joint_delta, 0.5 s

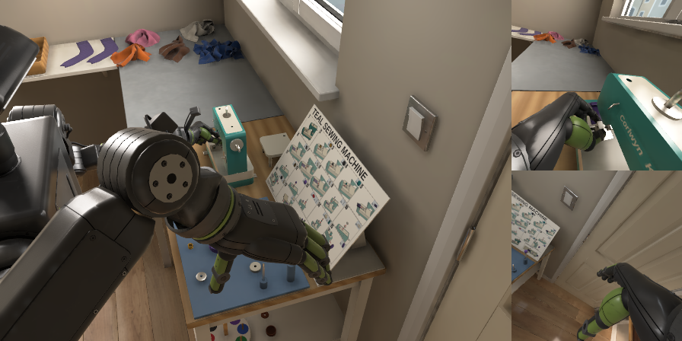R joints 8 118 32 111 -67 82 -146, 359 -335 511, 0 0 -100, 100 0 0, 96, tips 15 -12 123, 21 106 124, 4 106 125, -13 107 122, -28 104 102. L joints -8 39 7 105 -7 -60 124, 479 518 89, 78 0 -62, 1 -100 2, 3, tips 15 -34 124, 16 -59 125, 7 -45 63, -10 -43 56, -22 -42 51. Torso joints 423. Base. Camera 261 -632 930, 22 73 -64, 96 -30 -1

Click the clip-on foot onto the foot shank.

L516483496481491504511497t503480493i503520492m500501501r500501500l501501500 B500500500
